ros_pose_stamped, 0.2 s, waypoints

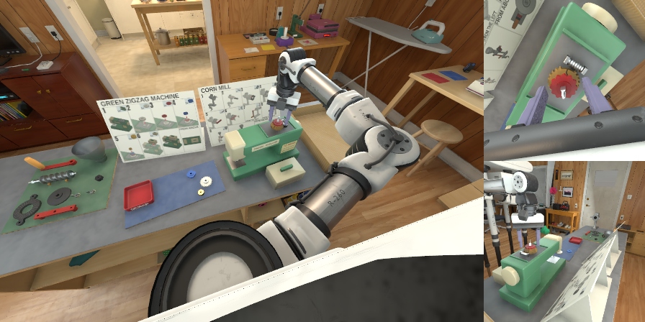R 717 -324 235, 0 1 -100, -61 -79 0, 56. Base. Camera 241 -21 672, 57 -17 -80, -29 -96 0
pose: {position: {x: 0.7174, y: -0.3239, z: 0.2353}, orientation: {x: -0.946, y: 0.324, z: 0.001, w: 0.002}}
gripper: {position: 0.0561}
base: {forward: 0.0000, left: 0.0000, turn_left: 0.000}

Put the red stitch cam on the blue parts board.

pose: {position: {x: 0.7174, y: -0.3239, z: 0.2283}, orientation: {x: -0.946, y: 0.324, z: 0.000, w: 0.002}}
base: {forward: 0.0000, left: 0.0001, turn_left: 0.000}
